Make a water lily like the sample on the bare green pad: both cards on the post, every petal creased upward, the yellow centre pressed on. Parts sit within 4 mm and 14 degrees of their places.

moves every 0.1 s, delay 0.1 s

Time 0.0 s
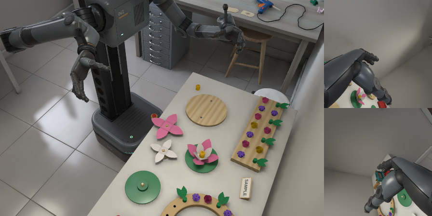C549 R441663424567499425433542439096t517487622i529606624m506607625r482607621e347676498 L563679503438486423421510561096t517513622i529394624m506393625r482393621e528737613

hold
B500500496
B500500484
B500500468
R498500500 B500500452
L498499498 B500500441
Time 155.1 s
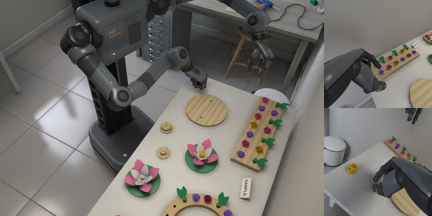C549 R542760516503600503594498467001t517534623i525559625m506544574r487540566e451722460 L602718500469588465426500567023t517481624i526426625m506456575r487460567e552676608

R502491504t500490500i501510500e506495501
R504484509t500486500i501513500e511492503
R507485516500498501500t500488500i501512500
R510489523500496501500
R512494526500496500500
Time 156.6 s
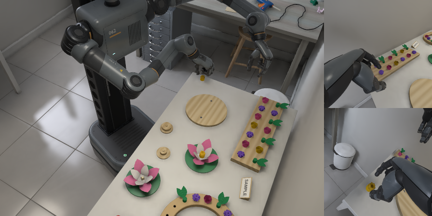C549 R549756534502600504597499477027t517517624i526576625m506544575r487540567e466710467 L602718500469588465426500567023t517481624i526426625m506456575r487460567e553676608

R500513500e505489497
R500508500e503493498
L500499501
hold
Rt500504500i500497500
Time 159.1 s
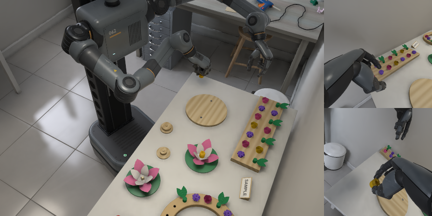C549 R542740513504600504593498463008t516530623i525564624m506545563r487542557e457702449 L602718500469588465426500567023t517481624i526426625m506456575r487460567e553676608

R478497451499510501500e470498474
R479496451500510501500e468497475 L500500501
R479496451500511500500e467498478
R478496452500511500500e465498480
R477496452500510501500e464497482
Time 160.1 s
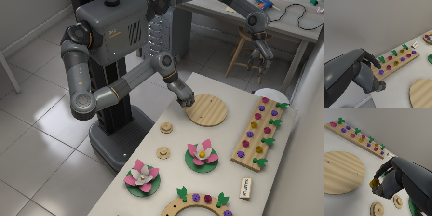C549 R518736460504600502571498430008t516530623i525564624m506545563r487542557e418698428 L602718500469588465426500567023t517481624i526426625m506456575r487460567e552676608

R476497453500510500500e464491495
R476499456499510500500e467491497
R477499458499509500500e470490499
R479501462500508500500
R479502465500507500500
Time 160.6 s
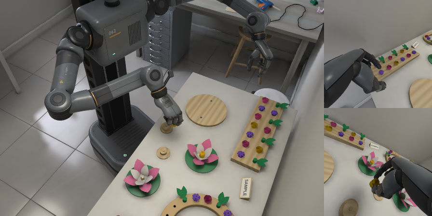C549 R505734435505600501558498418008t517530623i525564624m506545563r486543556e400693427 L602717500469588465426500567023t517481624i526426625m506456575r487460567e552676608

R479503467499506500500
R479504468499506501500
R479505468500507501500
R479506469500506500500e478490504
R478506468500506500500e479487504
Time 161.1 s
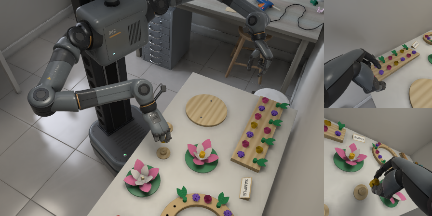C549 R494737417504600500547498412008t517530623i525564624m506545563r486543556e387689428 L602718500469588465426500567023t517481624i526426625m506456575r487460567e552676608

R477505468500506500500e481490505
R477505469500506500500e481492506
R477506469500506500500
R478506468500506500500
R479505469499506500500
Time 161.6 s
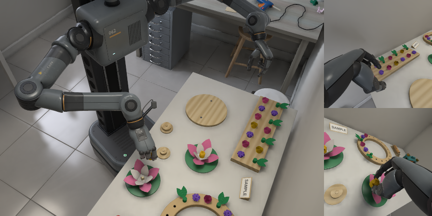C549 R481740399504600500537499407008t517530623i525564624m506545563r486543556e378684431 L602717500469588465426500567023t517481624i526426625m506456575r487460567e552676608

R482505473499505500500
R486504478500504500500
R492502488
hold
hold
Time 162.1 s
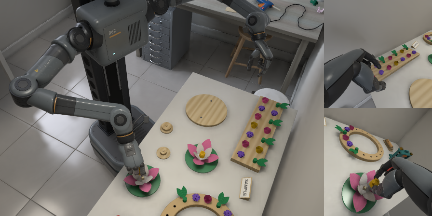C549 R474742388504600500530499405008t517530623i525564624m506545563r486543556e376683432 L602718500469588465426500567023t517481624i526426625m506456575r487460567e553676608

hold
R502505501499503500500
R503511502499507500500
R504516502500507500500
R503519502500506500500
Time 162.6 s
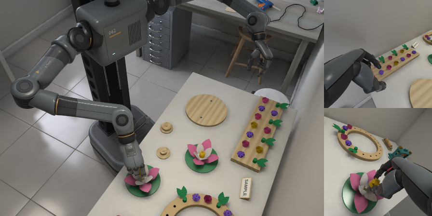C549 R475745389504600499524498403008t517530623i525564624m506545563r486543556e378687432 L602718500469588465426500567023t517481624i526426625m506456575r487460567e552676608

R501519502500504500500
R500516501
R499512499e501502500
R500510500t501507498i500493498
Rt500502499i500498499
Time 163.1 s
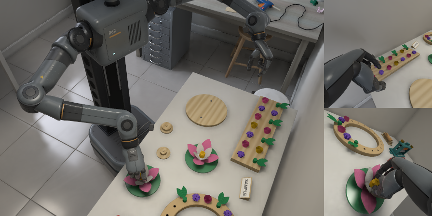C549 R475754389504600499520498402008t517530623i525564624m506545563r486543556e380691431 L602717500469588465426500567023t517481624i526426625m506456575r487460567e552675608

Rt500499500i500501500
Rt500499500i500501500
R499500500t500498500i500502500
Rt500498500i500502500
Rt500498500i500502500
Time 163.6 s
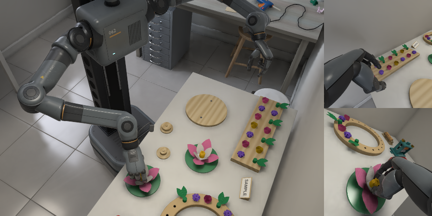C549 R475755389504600499520498402012t516528623i525566624m506545563r486543556e380691432 L602718500469588465426500567023t517481624i526426625m506456575r487460567e552675608

Rt500497500m500499504r500499504
R501500500m500498507r500497506
Rm500498507r500498507
Rm500500507r500499506
Rr500500504
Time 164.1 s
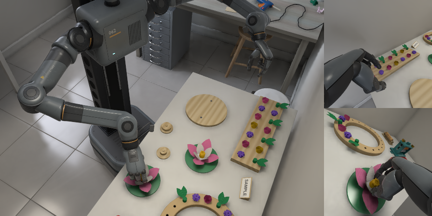C549 R476755389504600499520498402015t516525623i525568624m506543570r487540563e380691431 L602718500469588465426500567023t517481624i526426625m506456575r487460567e553675608

Rm500501503r500500503
Ri500501500m500500502
hold
R500496500
R500488500
R499485501503499499500t501505500i500496500
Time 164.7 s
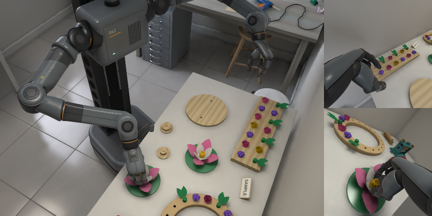C549 R476754389504600499520498402015t516524623i526569624m506544575r487540567e380690431 L602718500469588465426500567023t517481624i526426625m506456575r487460567e553675608

R498489502508498497500i499490500
R497493502511498496500
R497495502512498496500t500503500i500496500
R497499502509498497500t500503500i500498500
R499505502505499499500t500503500
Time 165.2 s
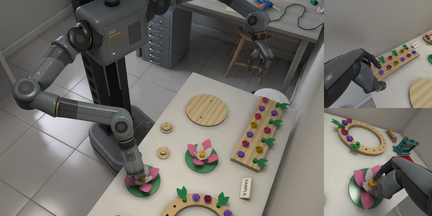C549 R475749391509598515523513404006t517530623i525560625m506544575r487540567e377685432 L602718500469588465426500567023t517481624i526426625m506456575r487460567e553675608

R500508501503500500500i500497499
R500509500t501510497i499489496m500500498r500500498
R500509500t500502500i500499500m500501500r500500501
R499511501t500508498i499495498m500500498r500500499
R499512502t501512496i499492497m500500497r500500497
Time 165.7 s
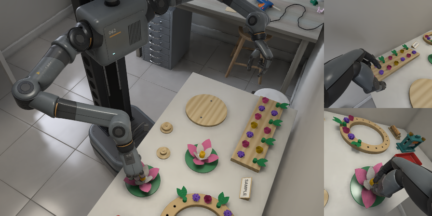C549 R475751391510598518524516404000t517536622i524551622m506544574r487540566e377687432 L602717500469588465426500567023t517481624i526426625m506456575r487460567e553675608

R499513502t500497501i501510504m500500501r500500501
R499513501i501514506r500500502
Ri502518507
Ri502521507m500500501
R498513501501500501500i502523507
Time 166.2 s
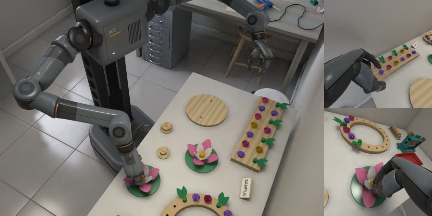C549 R475752391511598518524515404000t517534623i524548620m506544575r487540567e377687432 L602717500469588465426500567023t517481624i526426625m506456575r487460567e553675608

Ri502525507
Ri502526507
Ri502526506
Ri502527506
R499517500i503528506
